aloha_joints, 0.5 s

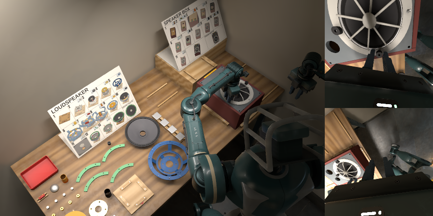R joints 122 56 -96 104 -67 106 116, 409 -271 313, -1 -1 -100, -92 -40 1, 26. L joints 94 3 -89 60 93 -92 156, 541 -16 165, 0 -1 -100, -99 -16 0, 23. Torso joints 380. Base. Camera -392 448 1430, 58 -8 -81, -14 -99 0
[1.640, 0.054, -1.557, 1.046, 1.622, -1.611, 2.724, 0.21, 2.125, 0.984, -1.672, 1.810, -1.177, 1.858, 2.026, 0.23, 0.380, 0.000, 0.000, 0.000]

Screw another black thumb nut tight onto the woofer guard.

[1.640, 0.052, -1.557, 1.046, 1.623, -1.613, 2.725, 0.10, 2.125, 0.983, -1.672, 1.809, -1.177, 1.858, 2.026, 0.23, 0.380, 0.000, 0.000, 0.000]
